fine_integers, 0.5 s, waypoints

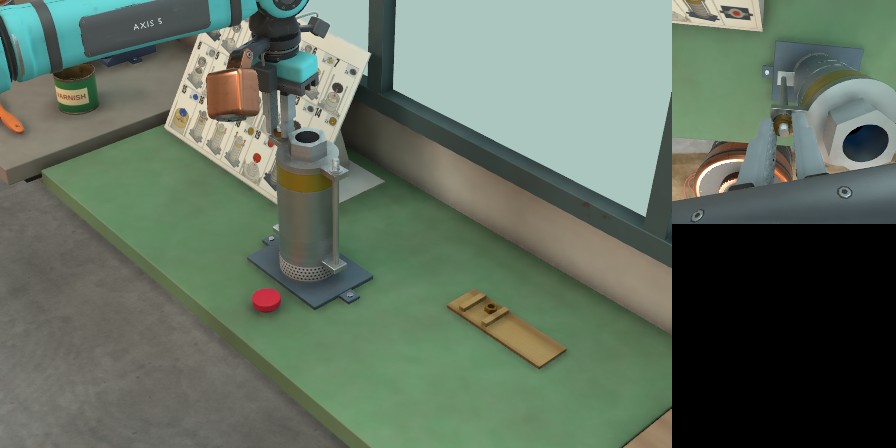R 825 -111 1031, 0 0 -100, 37 -93 0, 16. Camera 85 -1229 1779, 50 66 -57, 80 -60 0
82460,-11119,103069,30799,5984,23,1612

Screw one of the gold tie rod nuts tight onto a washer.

82485,-11116,103032,31334,1658,-5,2716
